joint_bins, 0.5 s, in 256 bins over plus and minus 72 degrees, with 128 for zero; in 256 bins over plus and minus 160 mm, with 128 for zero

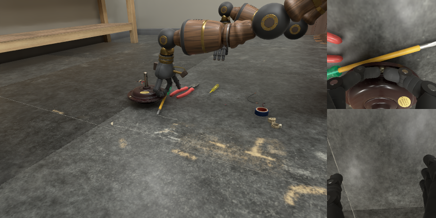R joints 32 0 79 0 -111 -90, 619 -237 120, 0 0 -100, 0 100 0, 126, tips 0 -75 145, 23 74 147, 0 74 147, -23 74 147. L joints 47 2 40 2 -78 -94, 730 259 42, 16 0 -99, 5 100 1, 3, tips 0 12 129, 23 -100 131, 0 -9 131, -23 -101 131. Torso joints 32. Camera 289 977 374, 47 -77 -43, -86 -50 -6

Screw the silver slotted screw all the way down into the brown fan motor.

128 128 128 128 128 128 255 128 128 128 128 128 128 128 128 128 128 128 128 128 128 128 129 128 112 12 128 133 131 128 126 126 128 120 132 128 125 126 128
